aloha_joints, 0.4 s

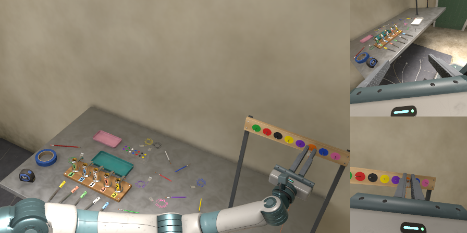R joints -17 66 127 55 65 -57 118, 7 -1115 1460, 55 -80 22, -82 -57 0, 14. L joints 24 26 -26 97 -92 80 -65, 522 72 994, -6 -86 -50, -99 10 -5, 128. Torso joints 871. Base. Camera -714 -339 2347, 72 -29 -63, -33 -94 5
[0.422, 0.455, -0.448, 1.692, -1.609, 1.403, -1.140, 1.00, -0.299, 1.158, 2.214, 0.955, 1.140, -1.003, 2.055, 0.11, 0.871, 0.000, 0.000, 0.000]

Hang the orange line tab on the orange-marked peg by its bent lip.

[0.422, 0.455, -0.448, 1.692, -1.609, 1.403, -1.140, 1.00, -0.296, 1.162, 2.210, 0.942, 1.143, -0.996, 2.046, 0.06, 0.871, 0.000, 0.000, 0.000]
